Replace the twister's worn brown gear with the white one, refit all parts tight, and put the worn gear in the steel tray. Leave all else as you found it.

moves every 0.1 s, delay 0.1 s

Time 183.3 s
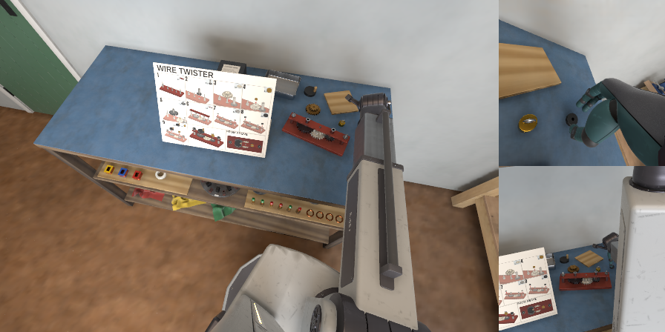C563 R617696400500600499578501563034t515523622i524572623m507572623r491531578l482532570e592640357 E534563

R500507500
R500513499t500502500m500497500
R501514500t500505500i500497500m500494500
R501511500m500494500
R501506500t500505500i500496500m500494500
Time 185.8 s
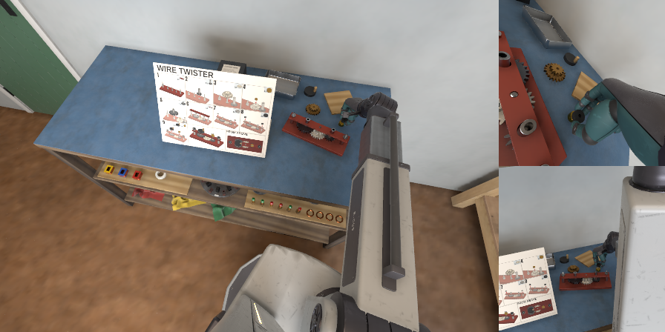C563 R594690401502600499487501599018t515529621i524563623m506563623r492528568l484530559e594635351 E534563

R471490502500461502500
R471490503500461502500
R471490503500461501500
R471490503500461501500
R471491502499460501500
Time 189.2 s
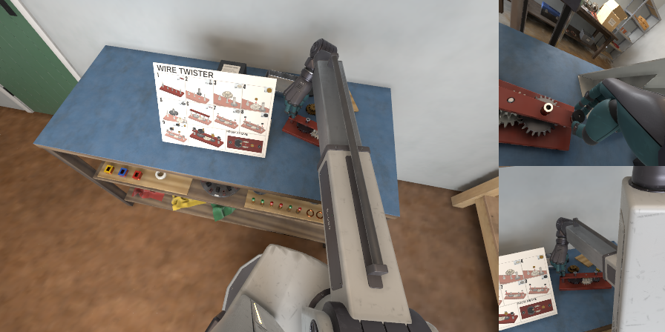C563 R545685404500600499429499430019t514529621i524563623m506563623r492529564l483531557e562631402 E534563

R501499500501549500500
R502499500500557500500
R502499500500558501500
R501499500501559501500
R501499500501559500500
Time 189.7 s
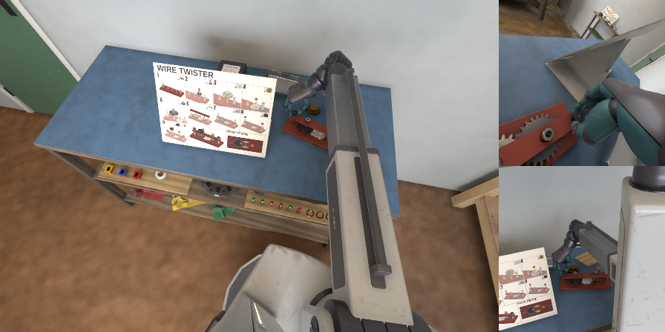C563 R545685404501600499400501501019t515529621i524563623m506563623r492529564l483531557e571631384 E534563

R501499499501558500500
R501499499501558500500t501510497i499495499m500495498
R501499499501556499500t500503499i500498499m500498499r500500499l501500500
R501499500501552499500t500499500i500501500m500500499r500500501l500500499
R501499500502535500500m500500499r499500500l499500500
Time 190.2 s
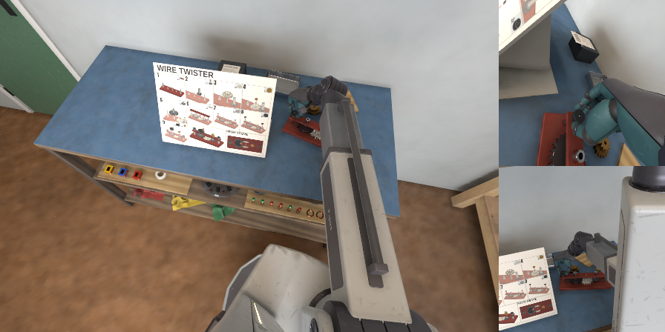C563 R545685404500600498455502589019t514529621i524564623m506564623r492529564l483531557e560630357 E534563

Rt501499500i500501500m500501500r500500499l500500501
R501500500500485499500i500501500r500500499l500500501
R501500500500461499500t501497500i500503500m500503500
R501500500500448500500i500503500m500503500
R502499500500443501500m500503500r500500502l500500502
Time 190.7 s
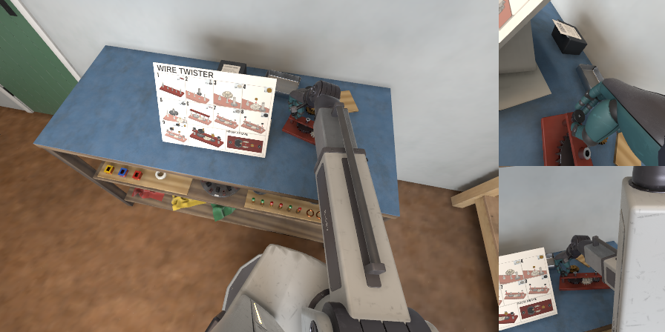C563 R545685404501600499458501591024t514527621i524566623m506566623r492529564l482531557e559630356 E534563

R502499501500442501500i500502500m500503500r499501507l500500505
R501500501500441501500i499502500r499501506l500501509
R501500501499441501500m500502500l500500505
R502499501499441501500i500502500m500501500r500502508l500501508
R502499501499441501500t501504500i500498500m500496500l500501507
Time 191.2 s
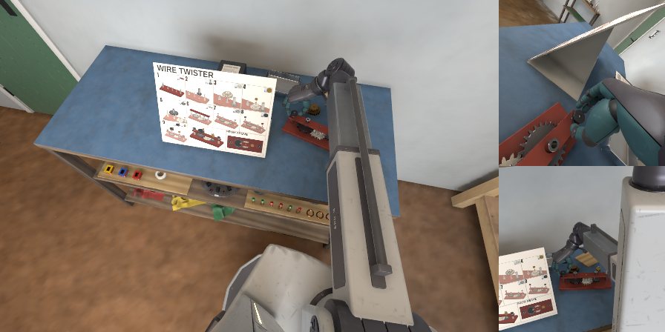C563 R545685404501600501400501506030t514525621i524569623m506570623r492530571l482531563e570631381 E534563

R501499500498441500500i500494500
R501499500498456500500t500504500i500491500m500496500l500501503
R501499501499480500500t500503500i500497500m500496500
R501499500499510500500t500498500i500501500m500496500
R501500500499538500500t500499500i499498500m501500500
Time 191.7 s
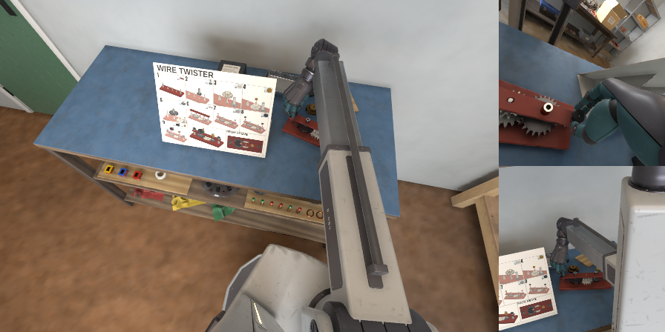C563 R545685404500600500429500430022t515528622i524565623m506566623r492532578l482532570e562631401 E534563

R501500500500554500500t500506499i499495500m500498499r500499498l501500499
R502499499500559500500t501512497i499492499m500496498r500499496l501499496
R501499499500559501500t501515495i499491498m499493497l502499496
R501499500501560501500t503514495r500499496l502499496
R501499500501559500500t504515496i499491498m500493498r500499496l502500496
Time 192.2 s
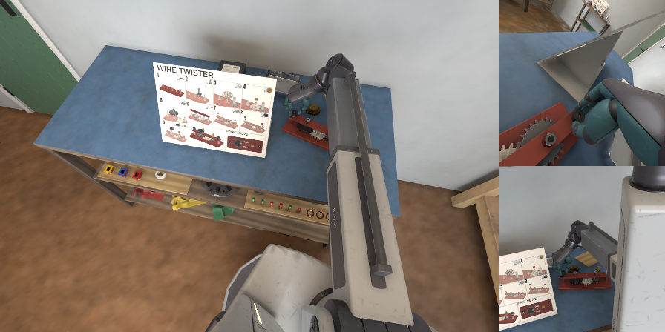C563 R545685404501600499401501514019t514529621i524563623m506564622r492531575l482531567e571631380 E534563

R501499500501559500500t504514496m500494498l501500497
R501499500501557499500t501507498i499496499m500497499r500500499l501500500
R501500499501555499500t499500500i499500500m500501500r500501502l499500502
R500499500502544500500t500499500i499501500
R500499500502522500500t500499500m500501500l500500502
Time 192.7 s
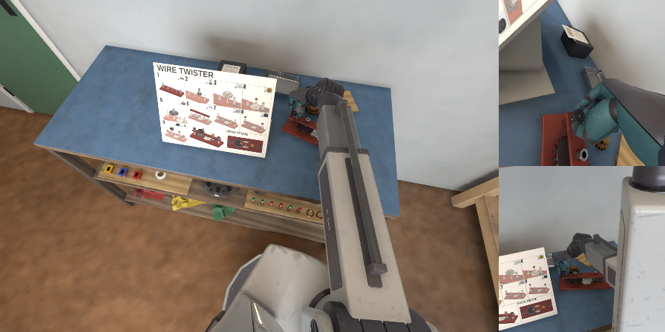C563 R545685404500600497466502594020t513529621i524564623m506564622r492530573l483531564e558630356 E534563

R501500500501496499500t501499500i500501500
R502500500500470499500t501499500i500502500m500501500
R502500500500453500500t500497500i500504500m500503500
R501499501500445501500m500504500
R501499501500442501500t500499500
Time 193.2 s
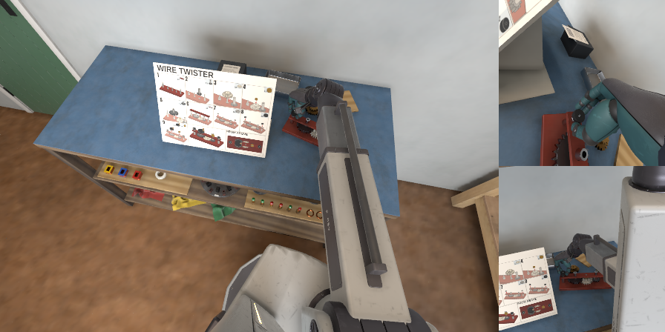C563 R545685404501600499448502585025t514527622i524567623m506566623r492531575l483531566e561630358 E534563

R501499501500441501500t501499500i500502500r500500502l500501502
R501500500500441502500i500502500m500501500r499500502
R501499500499441501500t501499500r499500502l499501504
R502499501499442500500t501503500i500496500m500498500r499500502l499501504
R501499501498442500500t501505500i500494500m500496500r500500501
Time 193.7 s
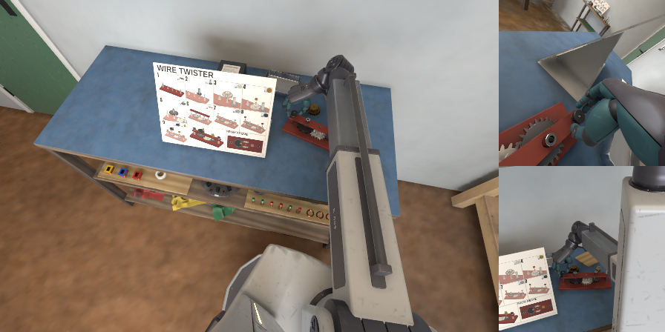C563 R545685404501600501402501481030t514525622i524570623m506570623r491531577l482532569e569631391 E534563

R501499501498449500500i500494500
R501499501498471500500t500504500i500495499m500496500
R501499500499491500500t500498500i500498499m500496500
Ri500499500m500496500
Rt500505499i499497500m500500499r500500499l501500500
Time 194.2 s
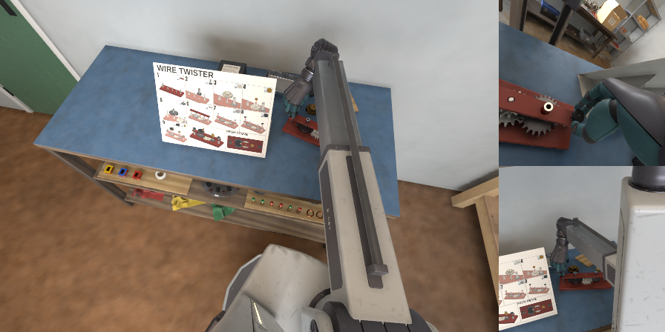C563 R545685404500600500429500430021t515529622i524565623m506565623r491531578l482532571e562631402 E534563

R501500500499507500500t501511497i499494499m500497498r500499496l501500497
R501500500500529500500t501512497i499493499l502499496
R501500500500549500500m500496499r500499496
R501500499500557500500i499493499m500495499r500499496l502500496
R501500500501558500500t502512496i498492498m500494498r500499496l501499496
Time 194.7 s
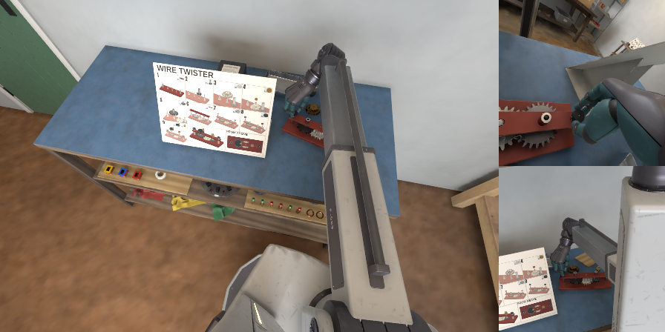C563 R545685404501600499407500463019t514530621i524564623m506564622r492530575l483531567e568631394 E534563

R501500500501559501500t503514495r500499496l501499496
R501500499501559501500t503515495i498492498r500499496l501499496
R501500499501558500500r500499496l501500496
R501500500501558499500t502510497i499495499m500497499r500500498l500500499
R501500500501556499500t501502500i500499500m500499500r500500501l500500502
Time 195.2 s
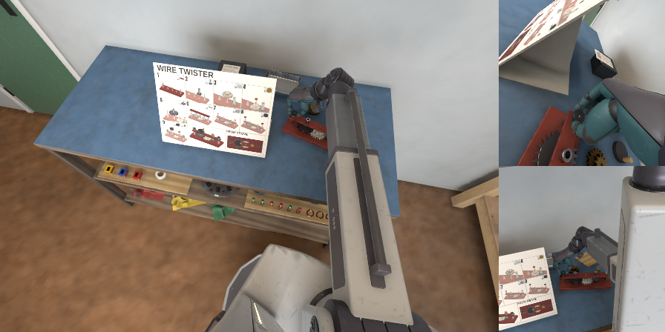C563 R545685404500600498425501566018t514530621i524563623m506563622r492529570l484530560e567631365 E534563

R500500499502551499500t500499500i500501500m500501500r500501503
R500500500502530499500t500499500
R501500500501506500500t500499500
R501500500500479500500t501499500i500501500m500501500
R501500500500458499500t501496500i500504500m500504500
